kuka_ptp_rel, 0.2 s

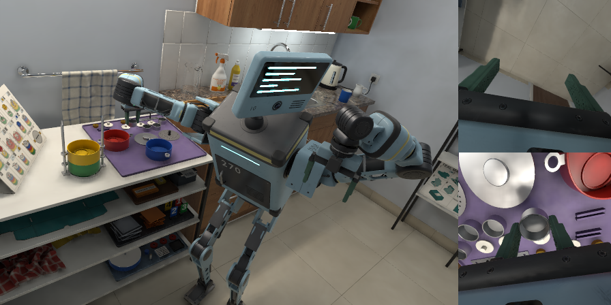R joints 139 54 90 93 -101 -73 -38, 3 -732 84, 0 0 -100, 96 -29 0, 47. L joints 31 123 40 112 -40 109 -137, 304 341 426, 0 0 -100, 0 100 0, 110. Torso joints 384. Base. Camera 1134 427 921, -78 -38 -50, -53 82 20

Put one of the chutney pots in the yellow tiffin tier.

R: PTP_REL {A1 0.76, A2 -6.77, A3 -1.00, A4 3.34, A5 -1.60, A6 -1.08, A7 3.39}
R: GRIP(36.9)
L: PTP_REL {A1 0.01, A2 -0.07, A3 -0.03, A4 0.11, A5 -0.02, A6 -0.03, A7 0.04}
